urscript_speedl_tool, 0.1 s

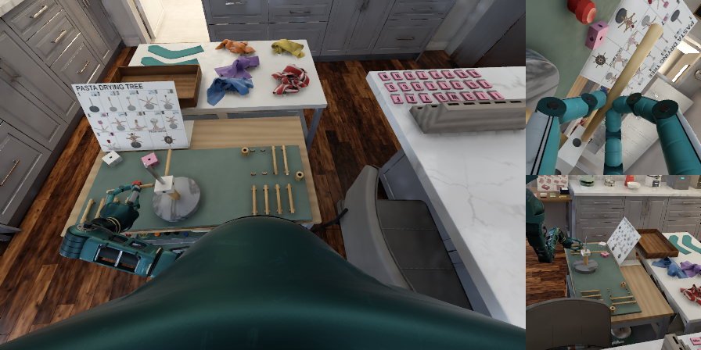R -457 602 298, -14 26 95, -7 -96 26, 6, tips 0 -18 152, 7 4 147, -7 4 147. Base. Head -2 60. Camera 764, 0 86 50, 100 0 0

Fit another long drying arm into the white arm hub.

speedl(in_tool([0.000, 0.000, 0.000, -0.02, 0.04, 0.01]), a=5)
rq_move(255)
set_thumb([0.000, 0.000, 0.000])
set_index([0.000, 0.000, 0.000])
set_middle([0.000, 0.000, 0.000])
set_base([0.000, 0.000, 0.00])
set_head([0.00, 0.00])
